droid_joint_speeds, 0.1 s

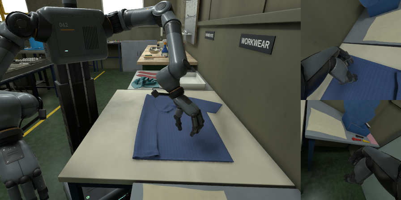R joints 12 42 -18 99 31 -61 22, 602 -328 895, 0 0 -100, 100 6 0, 40, tips 17 19 124, 26 75 125, 6 75 125, -15 75 121. L joints 92 45 -119 76 -115 38 -93, 655 176 895, 1 1 -100, -97 -23 -1, 38, tips 17 -20 124, 26 -74 125, 6 -74 125, -15 -74 121. Torso joints 731. Base. Camera 1018 -304 1268, -71 58 -39, 63 77 -1

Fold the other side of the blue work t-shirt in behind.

[-0.02, 0.01, 0.01, 0.04, -0.01, 0.00, 0.01, 0.58, 0.000, 0.000, 0.000, 0.000, 0.000, 0.000, 0.000, 0.000, 0.000, 0.000, 0.000, 0.000, 0.03, 0.03, -0.01, 0.08, -0.07, 0.02, 0.09, 0.60, 0.000, 0.000, 0.000, 0.000, 0.000, 0.000, 0.000, 0.000, 0.000, 0.000, 0.000, 0.000, 0.000, 0.046, 0.001, 0.29]
